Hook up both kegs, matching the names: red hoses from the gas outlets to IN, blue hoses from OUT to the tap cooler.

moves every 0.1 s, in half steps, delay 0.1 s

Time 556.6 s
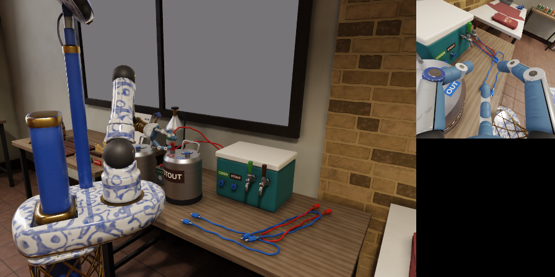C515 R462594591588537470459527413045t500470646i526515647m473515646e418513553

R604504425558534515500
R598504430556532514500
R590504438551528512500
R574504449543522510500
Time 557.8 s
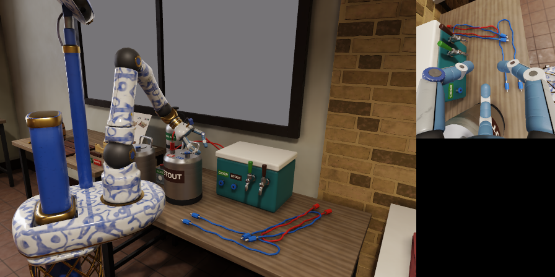C515 R495596566569569477428560466045t500470646i526515647m473515646e430499524

B515492500
B521489500
B527485500
B533482500
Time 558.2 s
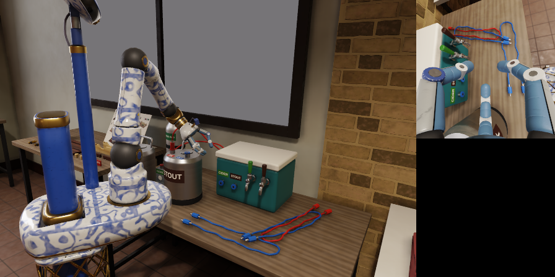C515 R502596566569569477428560465045t500470646i526515647m473515646e436499524

B537480500
B541478500
B544476501
B546475501
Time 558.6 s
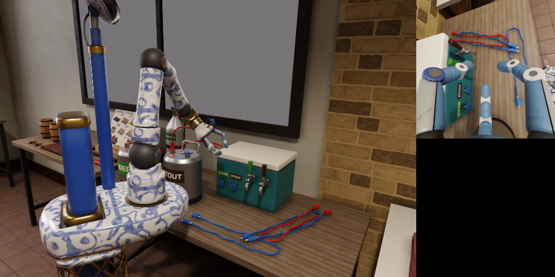C515 R521596565569569477428560465045t500470646i526515647m473515646e454499523

B548474500
B548474500
B548474500
B547474500
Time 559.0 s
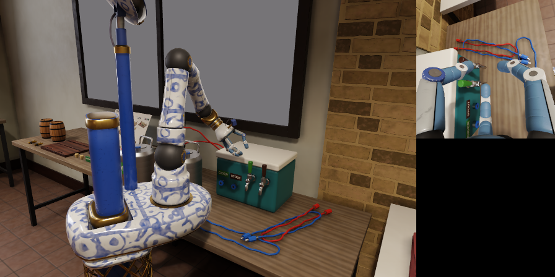C515 R544596564569569477428560465045t500470646i526515647m473515646e476499522

B545475500
B542477500
B539479500
B535481500
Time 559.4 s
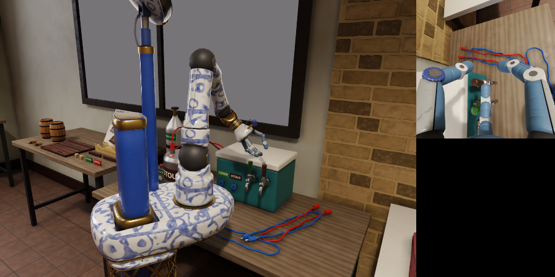C515 R565596563569569477428560465045t500470646i526515647m473515646e498499520

B530484500
B524487501
B518490501
B512493500
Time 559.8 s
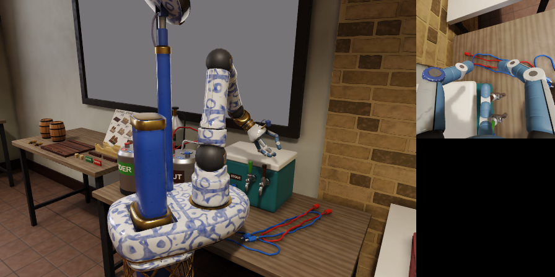C515 R578596563569569477428560465045t500470646i526515647m473515646e513499520

hold
hold
hold
hold
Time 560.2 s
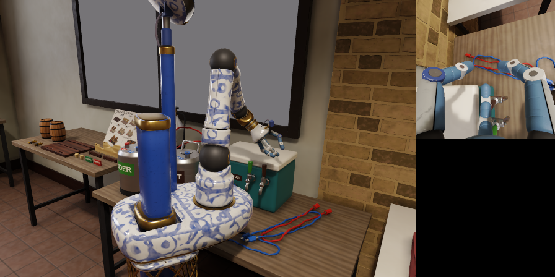C515 R581596562569569477428560465045t500470646i526515647m473515646e516499520

hold
R525510503513498504500
R553520510528496507500
R584534514541494510500
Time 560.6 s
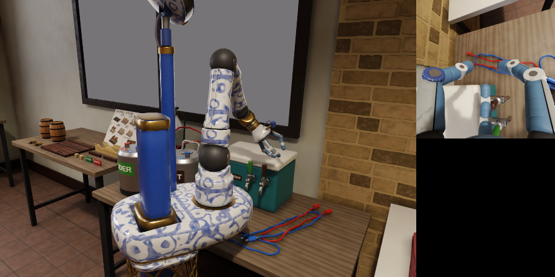C515 R584598563568571482427561468045t500470646i526515647m473515646e517499519

R601542519551494512500
R610548523554496516500
R609550526554498516500
R605556528550504519500
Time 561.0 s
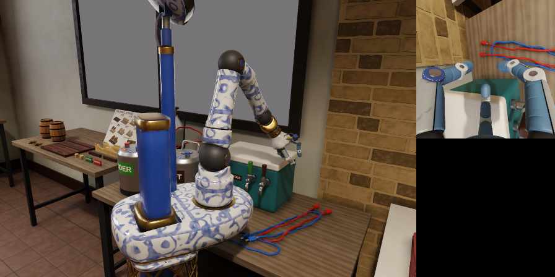C515 R604608568560579510422561488045t500470646i526515647m473515646e524500521

R599558530547508521500
R592556531541512521500
R579554531532516520500
R570558537525524524500
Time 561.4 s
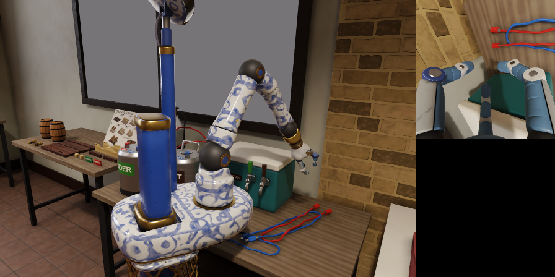C515 R623620575550581530414549511045t500470646i526515647m473515646e543508526

R563560543518532529500
R550564549507540537500
R537570552498544543500
R527582554493544546500
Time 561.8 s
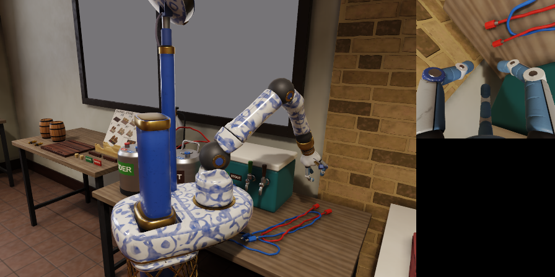C515 R635634585537589526411527536045t500470646i526515647m473515646e569524519

R522592553490542543500
R517596544491536536500
R514596532493528526500
R512578518496516513500
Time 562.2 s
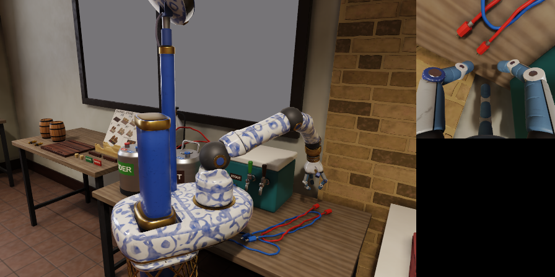C515 R638654594514598511420505560045t500470646i526515647m473515646e583552529

R506558509499508506500
R503530504
R502510500
R502498500500500498500
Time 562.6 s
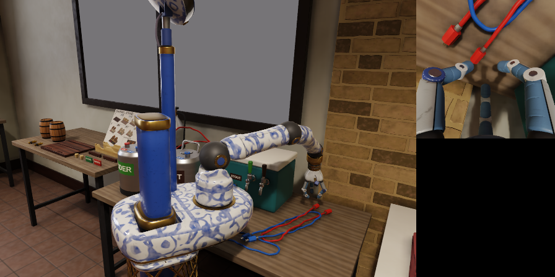C515 R639665596510599510423501564045t500470646i526515647m473515646e585568535

hold
hold
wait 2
Rt500485500i489494500m512493500
hold
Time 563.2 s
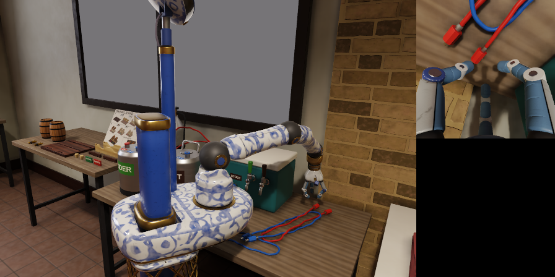C515 R639664596510599509423502564045t500470646i526515647m473515646e585567535

hold
hold
hold
hold
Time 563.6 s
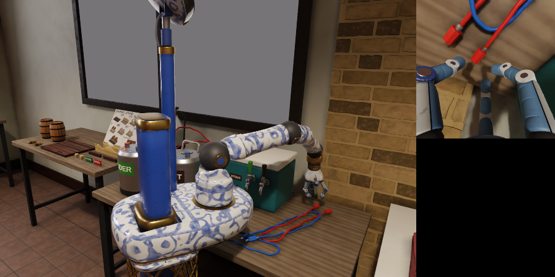C515 R639664596510599509423502564038t500455646i515509647m485508646e585567535

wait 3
R500530502498496502500
R501558504494494503500
R499568504494496503500
R498556502
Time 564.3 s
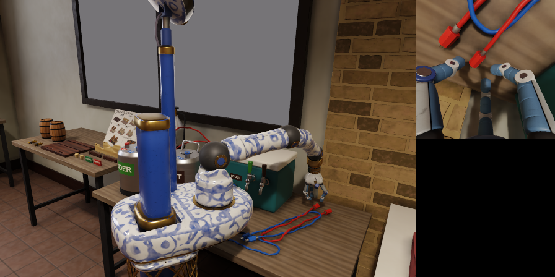C515 R640670597509599508422502562037t500455646i515509647m485508646e584574537

R500540500
R500526500
R500512500500500500500
hold
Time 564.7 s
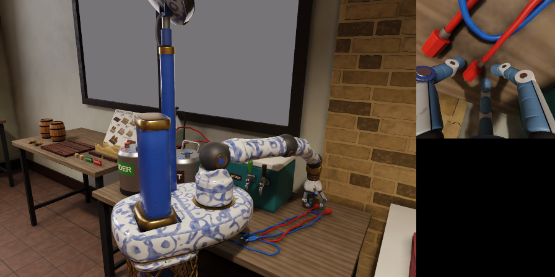C515 R639679597508599507421502562037t500455646i515509647m485508646e583582540

hold
hold
hold
Rt500511500
Rt500522503
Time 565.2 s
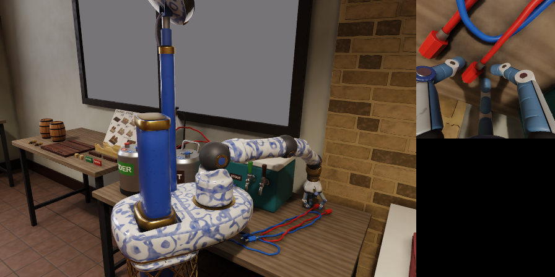C515 R639680597508599507421502562037t500455646i515509647m485508646e583583540

Rt500520504
Rt500521501
Rt500526495
Rt500529492m500499500
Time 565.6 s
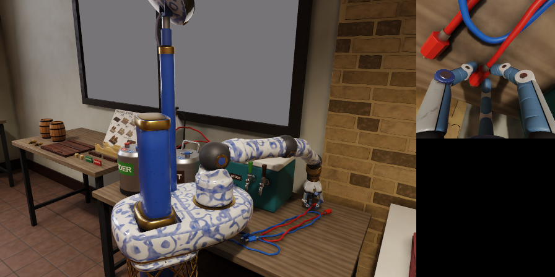C515 R639680597508599507421502562023t500478650i515509647m485511647e583583540

Rt500531489i500498500m500494499
Rt500534483i500492499m501486498
Rt500537476i499485497m501477495
Rt500536474i499477495m504473493
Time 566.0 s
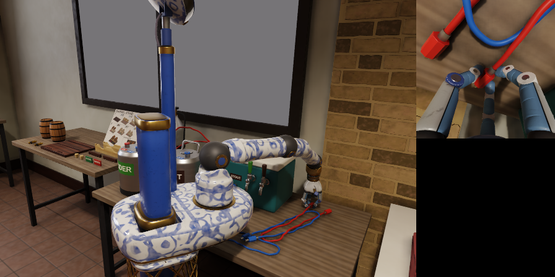C515 R639680597508599507421502562023t500488650i515517648m484519648e583583540

Rt500533475i498474493m506472492
R500500500
hold
hold
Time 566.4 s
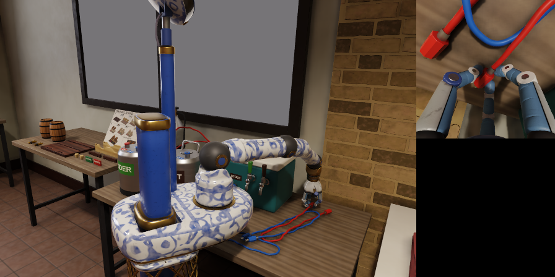C515 R639680597508599507421502562022t500487649i515514647m485518648e583583540

R497472493497496496500
R491444485490494492500
R484414470480488481500
R476400460468480474500
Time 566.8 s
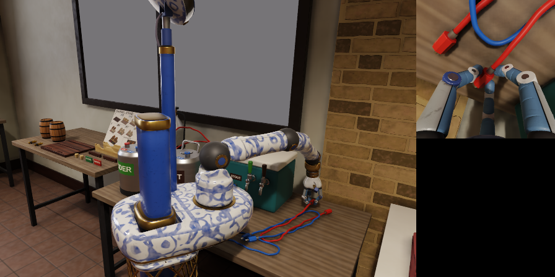C515 R638672595512599503420508559022t500487649i516514647m485517648e584575539

R469394447461476467500
R468396441458476463500e432374527
R467398437454474462500e418386530
R465400435452472462500
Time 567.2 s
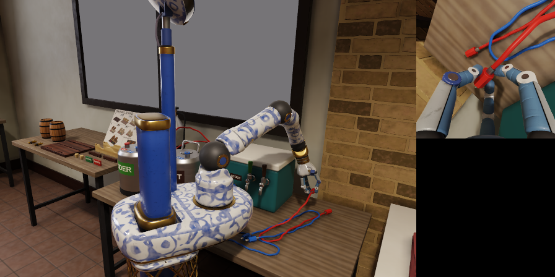C515 R633650583538591481418542538022t500487649i516514647m485517648e575547541

R465404435452472461500
R465406435454474460500
R465408435454474460500
R467408433451472459500
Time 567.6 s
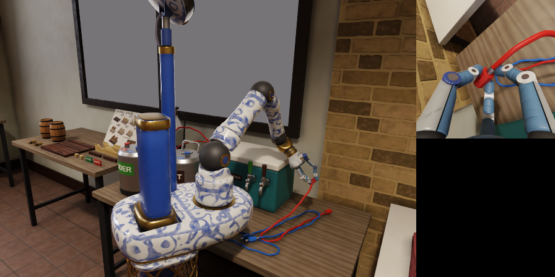C515 R627630569566567466429571504022t500487649i516514647m485517648e557529545

R469412435451472459500t500507496i499493499
R469414435451474459500t500512493i499488498
R469418437454474460500t500519489i499484497
R472426442458476463500t500530483i502481496
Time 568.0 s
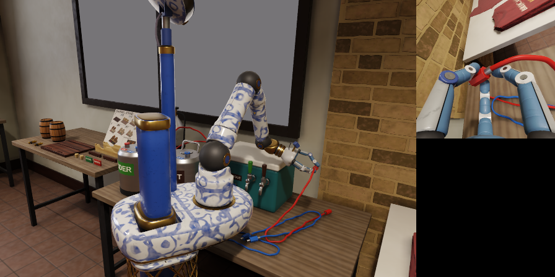C515 R621611555588533465455583466023t500480651i512512646m481508648e543519546

R481440453466482470500t500539476i506479496
R485458466475486478500t500540474i507479496
R493478483485492487500
hold
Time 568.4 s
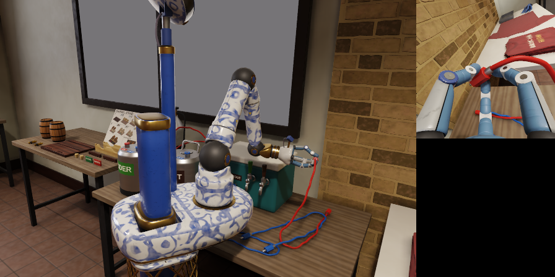C515 R617599546596509473477580444022t500482649i514512647m482511648e538516545

R500498500
hold
hold
hold
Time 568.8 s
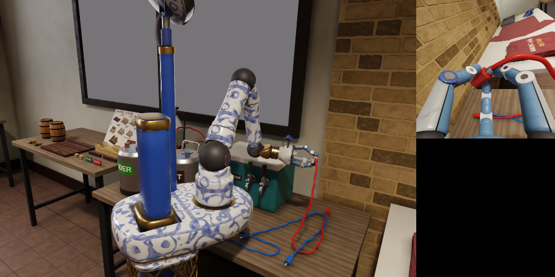C515 R616598546596508473478579443022t500483649i514512647m483512648e538516545

hold
hold
hold
hold
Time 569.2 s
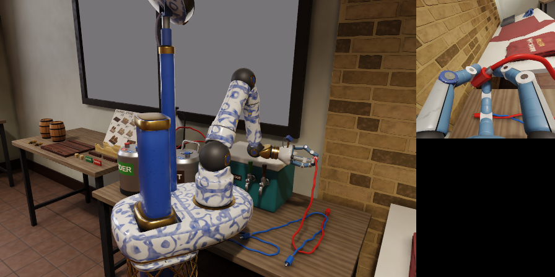C515 R616598546596508473478579443022t500483649i514512647m483512648e538516545

hold
hold
hold
hold
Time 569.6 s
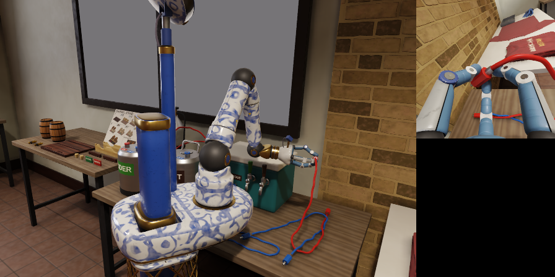C515 R616598546596508473478579443022t500483649i514512647m483512648e538516545

hold
B499501500
B497502500
B495505500
B493507500
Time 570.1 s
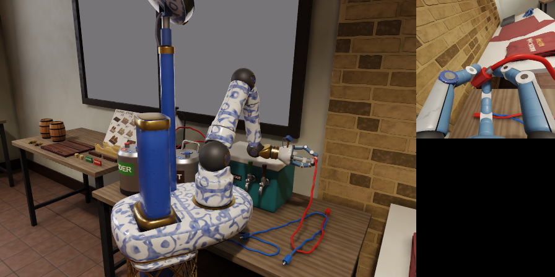C515 R616599546596508473478579443022t500483649i514512647m483512648e537516545

B491509500
B488511500
B485514500
B483516500
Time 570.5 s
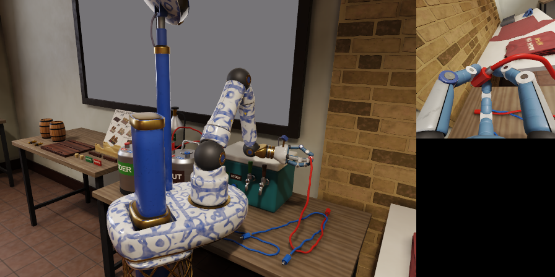C515 R611599547596508473478579443022t500483649i514512647m483512648e532516547

B481517500
B479519500
B477521500
B476523500
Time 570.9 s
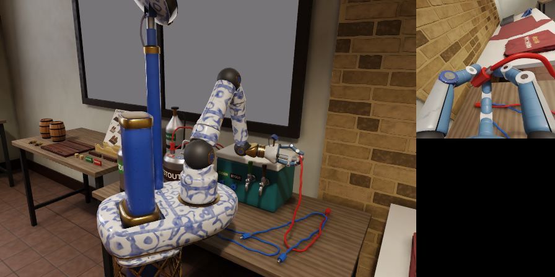C515 R601598551596508473478579443022t500483649i514512647m483512648e522516550

R500500500 B474525500
B472526500
B470528500
B469529500
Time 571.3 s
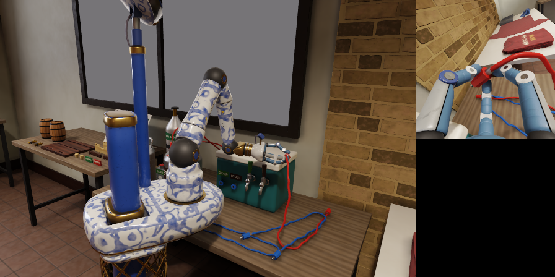C515 R587599555596508473478579443022t500483649i514512647m483512648e508517555

B468530500
B467531500
B466532500
B465533500
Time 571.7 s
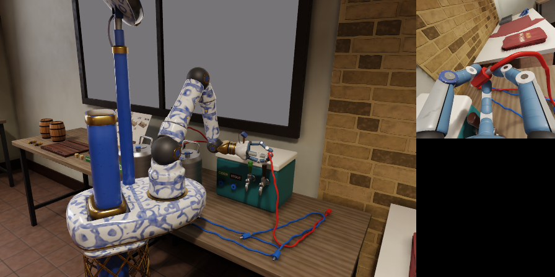C515 R569599561596508473478579443022t500483649i515512647m483512648e490517560

B464533500
B464534500
B464534500
B463535500
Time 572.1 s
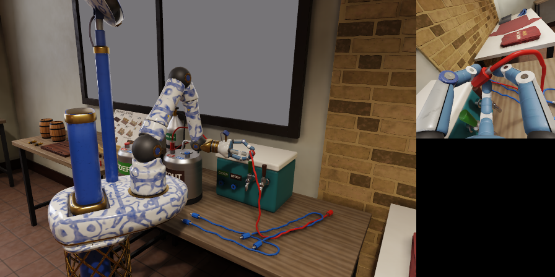C515 R549599567596508473478579443022t500483649i515512647m483512648e470517566

B463534500
B463534500
B464534500
B464534500
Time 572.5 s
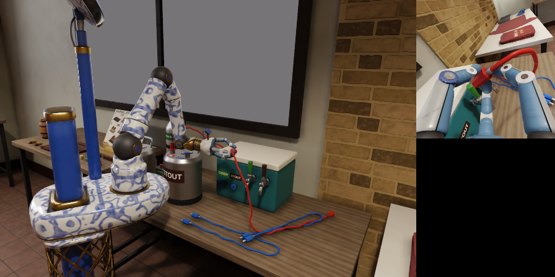C515 R529599573596508473478579443022t500483649i515512647m483513648e450517572

B465533500
B466532500
B466532500
B467531500
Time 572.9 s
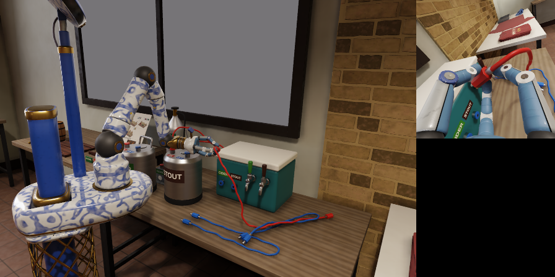C515 R509599579596508473478579443022t500483649i515512647m483513648e430517579

B468529500
B470528500
B472526500
B473525500
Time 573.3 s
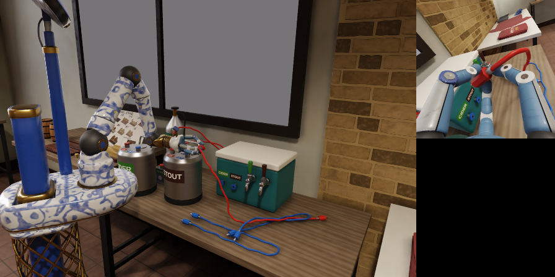C515 R491598584596508473478579443022t500483649i515512647m483513648e413517584

B475523500
B477522500
B479520500
B481518500
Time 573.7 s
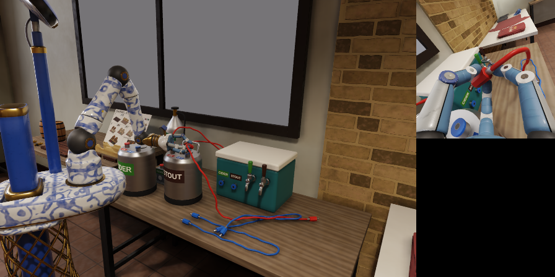C515 R478599589596508473478579443022t500483649i515512647m483513648e399516588

B483516500
B485514500
B487512500
B489510500
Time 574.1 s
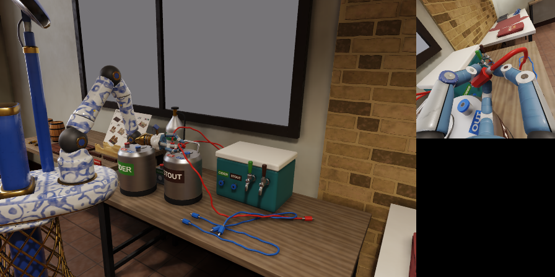C515 R468599592596508473478579443022t500484649i515512647m483513648e389517591

B492508500
B494505500
B497503500
hold
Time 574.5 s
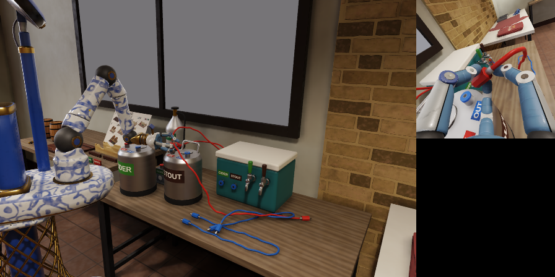C515 R463599594596508473478579443022t500484649i515512647m484513648e384516593

hold
hold
hold
hold
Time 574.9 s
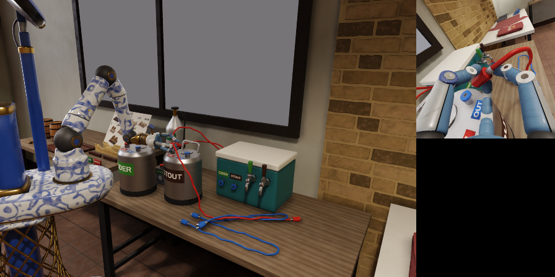C515 R463599594596508473478579443022t500484649i515512647m484513648e384516593

hold
hold
hold
R502472498
